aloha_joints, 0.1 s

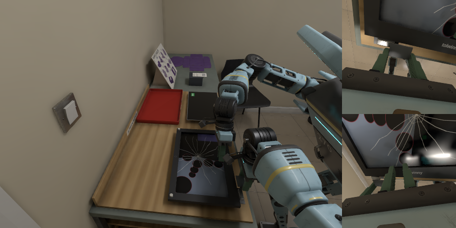R joints 141 15 -110 87 120 -59 63, 535 27 94, 0 34 -94, -1 -94 -34, 18. L joints 127 34 -90 112 95 -92 77, 462 122 78, 0 1 -100, -1 -100 -1, 45. Torso joints 337. Base. Camera 679 534 656, 9 -81 -57, -99 -10 -2
[2.216, 0.596, -1.566, 1.948, 1.659, -1.602, 1.346, 0.41, 2.465, 0.255, -1.921, 1.511, 2.087, -1.034, 1.103, 0.16, 0.337, 0.000, 0.000, 0.000]

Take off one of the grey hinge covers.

[2.208, 0.547, -1.565, 1.944, 1.654, -1.596, 1.390, 0.28, 2.537, 0.349, -1.960, 1.648, 2.059, -1.098, 1.143, 0.30, 0.338, 0.000, 0.000, 0.000]
